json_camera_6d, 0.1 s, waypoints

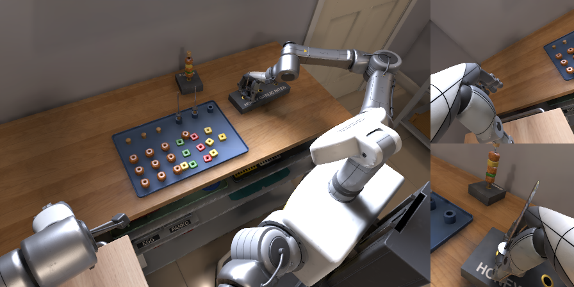R 120 -193 1306, -32 71 63, -65 -65 40, 2, tips 18 37 121, 19 63 123, 7 49 68, -11 46 60. L -280 191 637, -6 59 80, 69 61 -39, 104, tips 9 10 133, 25 -112 135, 6 -113 135, -11 -113 131. Camera 967, 6 -59 -80
{"right": {"position": [0.120, -0.193, 1.306], "rotation": [-0.691, 0.278, -0.668, -0.647, -0.649, 0.400], "gripper": 0.002, "thumb": [0.018, 0.037, 0.121], "index": [0.019, 0.063, 0.123], "middle": [0.007, 0.049, 0.068], "ring": [-0.011, 0.046, 0.060]}, "left": {"position": [-0.280, 0.191, 0.637], "rotation": [0.723, -0.528, 0.445, 0.688, 0.609, -0.395], "gripper": 0.104, "thumb": [0.009, 0.010, 0.133], "index": [0.025, -0.112, 0.135], "middle": [0.006, -0.113, 0.135], "ring": [-0.011, -0.113, 0.131]}}

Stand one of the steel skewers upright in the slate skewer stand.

{"right": {"position": [0.121, -0.194, 1.306], "rotation": [-0.691, 0.278, -0.667, -0.647, -0.648, 0.401], "gripper": 0.018, "thumb": [0.016, 0.025, 0.122], "index": [0.017, 0.076, 0.124], "middle": [0.007, 0.048, 0.073], "ring": [-0.011, 0.045, 0.064]}, "left": {"position": [-0.281, 0.191, 0.637], "rotation": [0.723, -0.528, 0.445, 0.688, 0.610, -0.394], "gripper": 0.104, "thumb": [0.009, 0.010, 0.133], "index": [0.025, -0.112, 0.135], "middle": [0.006, -0.113, 0.135], "ring": [-0.011, -0.113, 0.131]}}
